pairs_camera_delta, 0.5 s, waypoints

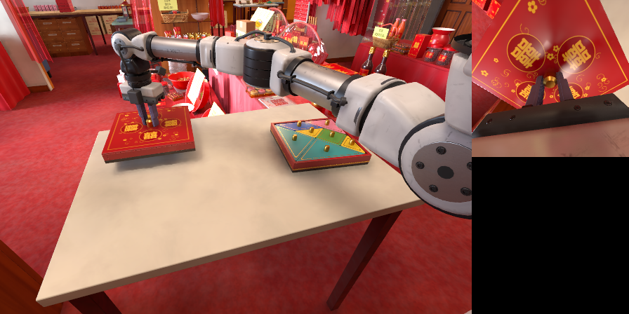R -269 -113 723, 1 79 61, 96 16 -23, 25. Base. Camera 441, -1 -79 -61

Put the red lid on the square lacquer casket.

position x=+113 y=-22 z=-20 rotation rx=-0.4 ry=+0.7 rz=+0.4 grip=-25 | base forward=+0 left=+0 turn_left=+0.0
